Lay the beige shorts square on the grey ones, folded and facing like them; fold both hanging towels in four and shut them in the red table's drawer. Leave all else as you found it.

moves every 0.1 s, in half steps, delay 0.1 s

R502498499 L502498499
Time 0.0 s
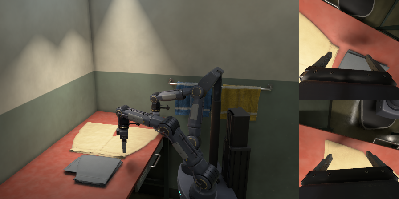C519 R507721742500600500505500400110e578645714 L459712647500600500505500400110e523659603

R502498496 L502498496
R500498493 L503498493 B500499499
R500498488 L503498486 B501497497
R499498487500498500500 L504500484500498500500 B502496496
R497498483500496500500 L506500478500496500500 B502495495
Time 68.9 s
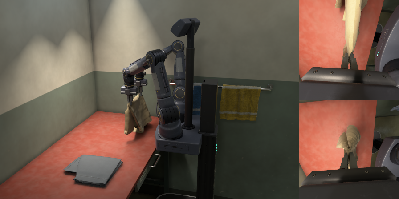C519 R476674781500600500596500473004e545582785 L461674728500600500596500472004e504580675

R460552491 L461552489
R459550490500500500500 L461552489499500498500
R458548488499500498500 L459550490
R457548486500500496500 L455550487499500498500
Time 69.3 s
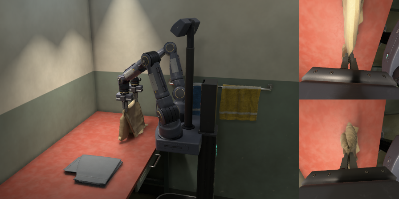C519 R467686779501600500596499472004e530586787 L452686726501600500596499472004e497585681

R457548486 L455548487500500496500
R457548486498500497500 L455546487500500496500
R455548487498500497500 L454546485500500496500
R453546488500500496500 L454546485498500497500
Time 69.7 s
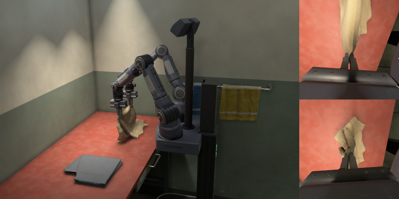C519 R457696776504600498596495472004e515592787 L442696724504600499596496472004e487591685

R452544487 L452546487498500497500
R452542487499498498500 L452544487501500497500
R452542487498498497500 L452542487501500497500
R452542487 L451542488499500498500
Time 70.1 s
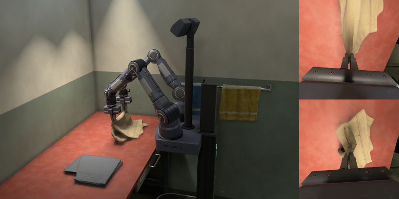C519 R447706774507600498596493473004e502601786 L431706721507600498596492472004e477599688

R450542486 L448542487499500498500
R449540489500500500500 L450540486
R446540488 L448540487
R448538487 L449538489
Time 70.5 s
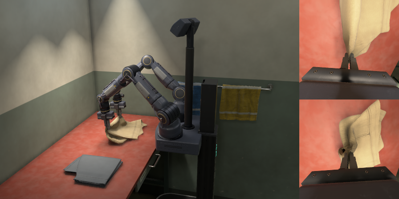C519 R435716771509600497596491473004e491611784 L420716719509600498596491472004e467609690

R446536488 L446536488
R446536488 L444536489
R447536490 L444536489
R454530490 L454530490
